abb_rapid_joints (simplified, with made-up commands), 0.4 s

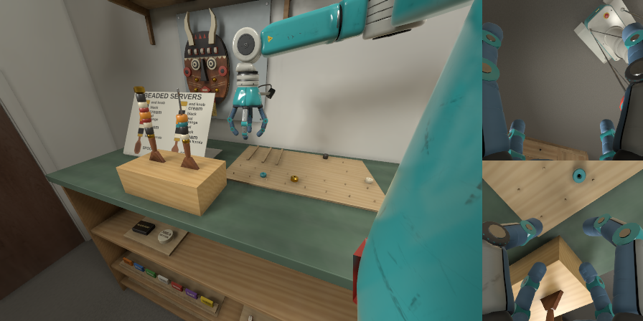R joints 65 84 -70 100 -86 80 90, 439 -441 967, -1 -1 -100, -50 87 0, 55, tips 0 -34 123, 34 0 124, 0 34 123, -34 0 123. L joints 112 49 -67 78 -65 111 -30, 455 161 1274, 0 0 -100, 0 -100 0, 126, tips 0 73 123, 73 0 123, 0 -73 123, -73 0 123. Torso joints 478. Base. Head -49 26. Camera 137 -69 1103, 59 -68 -44, -75 -66 0
T_ROB_R: MoveAbsJ [64.8,83.9,-69.7,100.2,-85.7,79.6,90.3], v10, fine, tool0;
T_ROB_R: g_MoveTo 54.7;
T_ROB_R: Set_thumb [0.0,-33.9,123.5];
T_ROB_R: Set_index [34.0,0.0,123.7];
T_ROB_R: Set_middle [0.0,34.2,123.2];
T_ROB_R: Set_ring [-34.0,0.0,123.2];
T_ROB_L: MoveAbsJ [112.3,49.2,-67.5,78.3,-65.5,111.3,-30.2], v10, fine, tool0;
T_ROB_L: g_MoveTo 126.1;
T_ROB_L: Set_thumb [0.0,72.7,123.1];
T_ROB_L: Set_index [72.8,0.0,123.1];
T_ROB_L: Set_middle [0.0,-72.8,123.1];
T_ROB_L: Set_ring [-72.8,0.0,123.1];
Set_torso [477.8];
Set_base [0.0,0.0,0.0];
Set_head [-48.7,25.8];

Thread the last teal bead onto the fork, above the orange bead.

T_ROB_R: MoveAbsJ [55.0,85.7,-72.5,101.3,-90.5,68.7,95.6], v300, fine, tool0;
T_ROB_R: Set_thumb [0.0,-34.0,123.5];
T_ROB_R: Set_middle [0.0,34.3,123.1];
T_ROB_R: Set_ring [-34.1,0.0,123.1];
